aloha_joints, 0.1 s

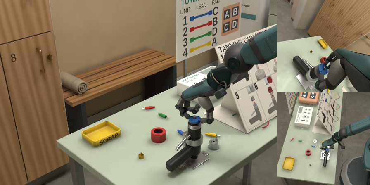R joints -20 -3 128 18 0, 474 163 133, 0 0 -100, 94 33 0, 20, tips 16 21 107, 17 68 108, 6 44 74. Torso joints 488. Camera -244 815 704, 75 -49 -44, -57 -82 -5
[-0.340, -0.058, 2.234, 0.318, -0.001, 0.21, 0.016, 0.021, 0.107, 0.017, 0.068, 0.108, 0.006, 0.044, 0.074, 0.488]

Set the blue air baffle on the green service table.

[-0.340, -0.058, 2.235, 0.317, -0.001, 0.15, 0.017, 0.025, 0.105, 0.017, 0.065, 0.106, 0.006, 0.044, 0.071, 0.488]
